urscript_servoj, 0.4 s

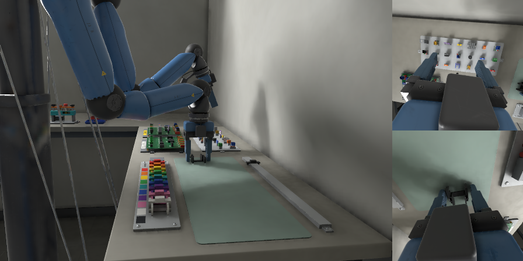R joints -39 12 89 0 -101 120, 416 55 16, 0 0 -100, -99 -15 0, 59. L joints 23 8 122 0 -105 -23, 492 391 182, 39 16 -91, 3 -99 -16, 94. Torso joints 761. Base. Camera 368 -916 278, 4 98 -17, 100 -4 2
servoj([-0.6802, 0.2130, 1.5459, -0.0029, -1.7576, 2.0960]) # right
rq_move(95) # right
servoj([0.4026, 0.1378, 2.1298, 0.0006, -1.8338, -0.4024]) # left
rq_move(0) # left
set_torso([0.761])
set_base([0.000, 0.000, 0.0000])

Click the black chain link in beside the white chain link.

servoj([-0.6795, 0.2137, 1.5406, -0.0027, -1.7523, 2.0953]) # right
rq_move(158) # right
set_base([0.000, 0.000, 0.0002])
